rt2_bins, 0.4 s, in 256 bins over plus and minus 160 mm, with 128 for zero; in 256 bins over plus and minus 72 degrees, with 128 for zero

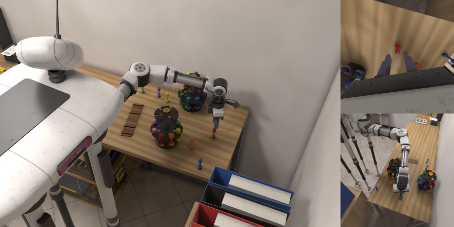R 739 -342 105, 0 0 -100, -86 -50 0, 34. Base. Camera -402 -706 1256, 65 35 -68, 48 -88 0

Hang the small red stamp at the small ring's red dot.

0 127 128 124 128 128 128 177 128 128 128
